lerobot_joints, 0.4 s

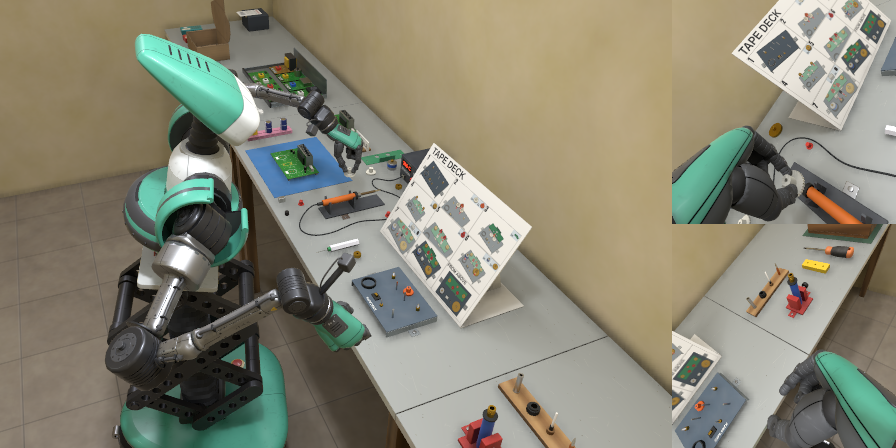R joints 139 128 -101 128 94 -84 80, 362 -423 200, 31 73 -60, 54 -66 -52, 15, tips 15 26 124, 15 68 125, 7 44 74, -10 41 66, -22 39 59. L joints 69 85 -52 134 70 -62 35, 463 240 145, 6 -1 -100, -95 29 -6, 2, tips 15 -34 124, 17 -58 125, 6 -45 63, -11 -43 56, -22 -42 51. Torso joints 192. Base. Camera 177 -1290 1096, 13 79 -60, 99 -15 2
{"right_j1.pos": 138.8, "right_j2.pos": 127.6, "right_j3.pos": -100.6, "right_j4.pos": 127.7, "right_j5.pos": 94.2, "right_j6.pos": -83.6, "right_j7.pos": 79.8, "right_grip.pos": 16, "right_thumb_x.pos": 15.5, "right_thumb_y.pos": 25.8, "right_thumb_z.pos": 124.1, "right_index_x.pos": 15.2, "right_index_y.pos": 68.1, "right_index_z.pos": 125.2, "right_middle_x.pos": 6.7, "right_middle_y.pos": 43.6, "right_middle_z.pos": 74.2, "right_ring_x.pos": -9.8, "right_ring_y.pos": 40.5, "right_ring_z.pos": 65.6, "right_little_x.pos": -21.8, "right_little_y.pos": 39.1, "right_little_z.pos": 59.1, "left_j1.pos": 69.0, "left_j2.pos": 85.4, "left_j3.pos": -52.1, "left_j4.pos": 133.8, "left_j5.pos": 69.8, "left_j6.pos": -61.6, "left_j7.pos": 35.4, "left_grip.pos": 2, "left_thumb_x.pos": 15.1, "left_thumb_y.pos": -34.2, "left_thumb_z.pos": 123.7, "left_index_x.pos": 16.8, "left_index_y.pos": -57.7, "left_index_z.pos": 125.4, "left_middle_x.pos": 6.4, "left_middle_y.pos": -45.0, "left_middle_z.pos": 63.2, "left_ring_x.pos": -10.6, "left_ring_y.pos": -43.3, "left_ring_z.pos": 55.7, "left_little_x.pos": -22.2, "left_little_y.pos": -42.1, "left_little_z.pos": 51.0, "t1.pos": 192.2, "forward.pos": 0.0, "left.pos": 0.0, "turn_left.pos": 0.0}

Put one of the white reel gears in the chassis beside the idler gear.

{"right_j1.pos": 138.8, "right_j2.pos": 127.5, "right_j3.pos": -100.7, "right_j4.pos": 127.7, "right_j5.pos": 94.1, "right_j6.pos": -83.6, "right_j7.pos": 79.9, "right_grip.pos": 16, "right_thumb_x.pos": 15.6, "right_thumb_y.pos": 25.7, "right_thumb_z.pos": 124.2, "right_index_x.pos": 15.2, "right_index_y.pos": 67.9, "right_index_z.pos": 125.1, "right_middle_x.pos": 6.7, "right_middle_y.pos": 43.7, "right_middle_z.pos": 74.5, "right_ring_x.pos": -9.9, "right_ring_y.pos": 40.7, "right_ring_z.pos": 65.3, "right_little_x.pos": -21.6, "right_little_y.pos": 39.1, "right_little_z.pos": 59.2, "left_j1.pos": 68.9, "left_j2.pos": 85.3, "left_j3.pos": -52.1, "left_j4.pos": 133.7, "left_j5.pos": 69.8, "left_j6.pos": -61.7, "left_j7.pos": 35.3, "left_grip.pos": 0, "left_thumb_x.pos": 18.1, "left_thumb_y.pos": -44.2, "left_thumb_z.pos": 120.7, "left_index_x.pos": 17.8, "left_index_y.pos": -46.7, "left_index_z.pos": 121.4, "left_middle_x.pos": 6.4, "left_middle_y.pos": -44.8, "left_middle_z.pos": 63.3, "left_ring_x.pos": -10.8, "left_ring_y.pos": -43.6, "left_ring_z.pos": 55.5, "left_little_x.pos": -21.4, "left_little_y.pos": -41.3, "left_little_z.pos": 50.8, "t1.pos": 192.2, "forward.pos": 0.4, "left.pos": 40.2, "turn_left.pos": -10.3}
